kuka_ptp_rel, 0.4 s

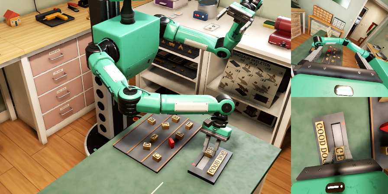R joints 90 27 -89 65 -110 103 121, 749 -275 31, 3 -38 -92, -100 -9 1, 29. L joints 75 22 -18 91 -70 85 -6, 582 94 425, -3 -98 -22, -97 -3 25, 110. Torso joints 486. Base. Camera 1127 -1151 959, -52 63 -58, 77 64 0

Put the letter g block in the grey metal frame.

R: PTP_REL {A1 -0.01, A2 -0.14, A3 -0.05, A4 -0.20, A5 0.01, A6 0.08, A7 -0.03}
R: GRIP(43.0)
